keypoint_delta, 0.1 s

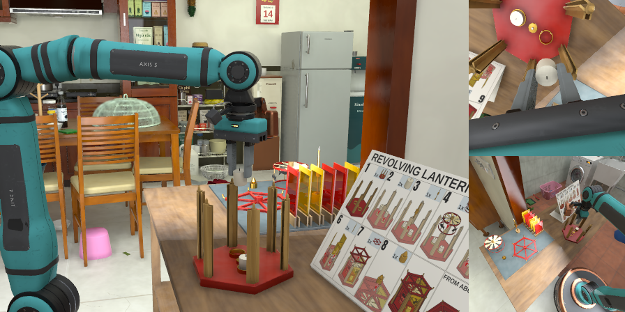R 14 272 1099, 0 100 1, -87 -1 50, 29. Camera 491, 0 21 98, 100 -1 0

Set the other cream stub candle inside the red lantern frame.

R494570492476500514525500486
